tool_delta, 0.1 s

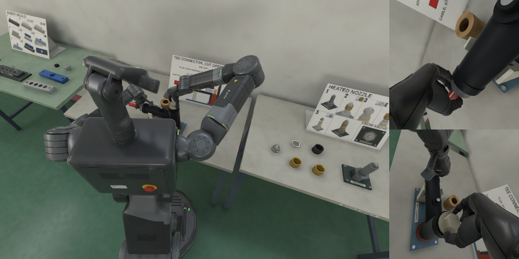R -96 769 781, 1 100 0, -62 1 79, 28, tips 15 17 124, 15 77 126, 7 43 74, -10 40 66, -21 39 60. L -335 883 870, -46 89 -1, -36 -20 -91, 23, tips 15 -27 124, 22 -64 126, 4 -66 125, -13 -61 121, -27 -62 110. Base. Camera 996, 2 79 61, 100 -3 0

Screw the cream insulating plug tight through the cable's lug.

R499501500499500474499t500500500i500501500m500500499r500500500l500500499 L501500499500500500485t500473491i499518493m500506498r500503499l500500500 B500500500
